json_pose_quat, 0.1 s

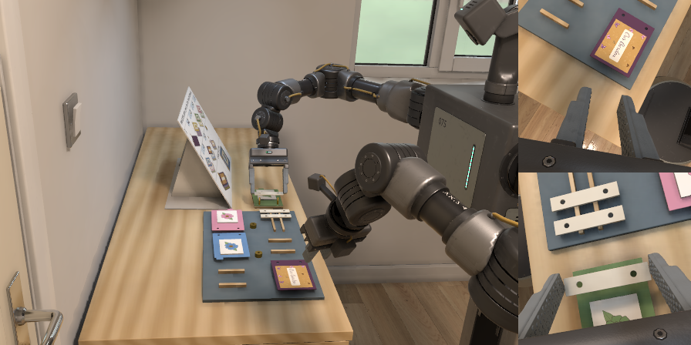R 475 -359 872, 3 53 -85, 100 -6 0, 84. L 482 179 976, 14 -55 -82, -97 -26 1, 28. Base. Camera 747 1015 1483, -16 -91 -37, -99 16 4
{"right": {"position": [0.475, -0.359, 0.872], "rotation": [0.188, -0.701, -0.658, -0.199], "gripper": 0.084}, "left": {"position": [0.482, 0.179, 0.976], "rotation": [0.184, 0.757, -0.582, 0.235], "gripper": 0.028}, "base": [0.000, 0.000, 0.000]}

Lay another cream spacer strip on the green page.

{"right": {"position": [0.474, -0.354, 0.872], "rotation": [0.189, -0.702, -0.658, -0.199], "gripper": 0.078}, "left": {"rotation": [0.184, 0.756, -0.582, 0.235]}}
